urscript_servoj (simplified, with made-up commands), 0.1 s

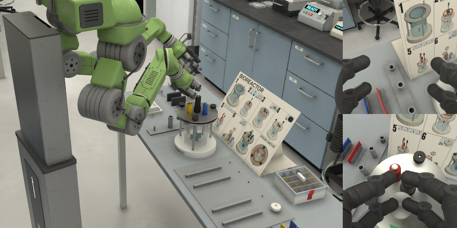R joints -31 -46 82 79 13 -89 135, 504 -9 267, 66 13 -74, 19 -98 0, 4, tips 19 -11 145, 18 9 144, -18 10 145, -18 -10 145. L joints 9 -11 70 55 59 -94 78, 650 158 287, 59 -42 -69, -58 -82 0, 70, tips 18 43 147, 18 -43 147, -18 -43 147, -18 43 147. Torso joints 786. Base. Camera -481 -1223 1033, 51 71 -49, 82 -57 3
right: servoj([-0.5409, -0.7944, 1.4307, 1.3754, 0.2251, -1.5620, 2.3558])
right: rq_move(247)
right: set_thumb([0.019, -0.011, 0.145])
right: set_index([0.018, 0.009, 0.144])
right: set_middle([-0.018, 0.010, 0.145])
right: set_ring([-0.018, -0.010, 0.145])
left: servoj([0.1543, -0.1867, 1.2152, 0.9682, 1.0365, -1.6481, 1.3607])
left: rq_move(114)
left: set_thumb([0.018, 0.043, 0.147])
left: set_index([0.018, -0.043, 0.147])
left: set_middle([-0.018, -0.043, 0.147])
left: set_ring([-0.018, 0.043, 0.147])
set_torso([0.786])
set_base([0.000, 0.000, 0.0000])

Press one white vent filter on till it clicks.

right: servoj([-0.5397, -0.7956, 1.4207, 1.3750, 0.2200, -1.5481, 2.3519])
right: rq_move(230)
right: set_thumb([0.019, -0.014, 0.147])
right: set_index([0.018, 0.014, 0.146])
right: set_middle([-0.018, 0.016, 0.147])
right: set_ring([-0.018, -0.015, 0.146])
left: servoj([0.1540, -0.1853, 1.2143, 0.9671, 1.0362, -1.6478, 1.3606])
left: set_thumb([0.018, 0.043, 0.146])
left: set_ring([-0.018, 0.044, 0.147])
set_base([0.000, 0.000, 0.0002])
